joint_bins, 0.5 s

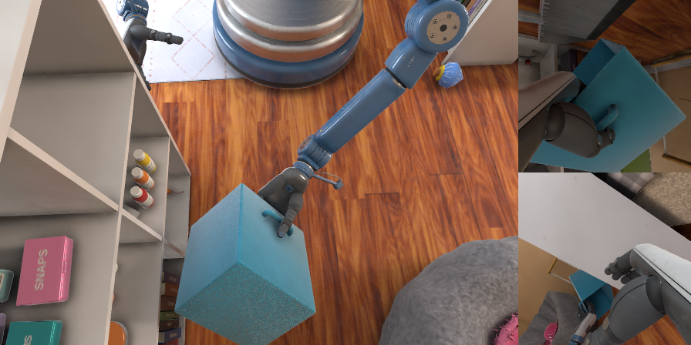R joints 13 32 -49 81 -14 34 139, 606 2 380, -13 99 10, 99 13 -6, 136, tips 21 -15 175, 30 148 177, 6 149 178, -18 150 173, -40 147 146. L joints 12 43 -49 63 -95 -45 4, 744 592 306, 75 42 52, -65 30 70, 0, tips 21 -56 175, 30 -78 177, 6 -77 177, -18 -75 172, -38 -80 154. Torso joints 21. Camera 908 678 1195, -27 -25 -93, -68 74 0

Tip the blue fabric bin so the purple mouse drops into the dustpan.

128 128 128 128 128 128 128 255 128 128 128 128 128 128 128 128 128 128 128 128 128 128 128 131 106 120 98 103 92 123 0 128 128 128 128 128 128 128 128 128 128 128 128 128 128 128 128
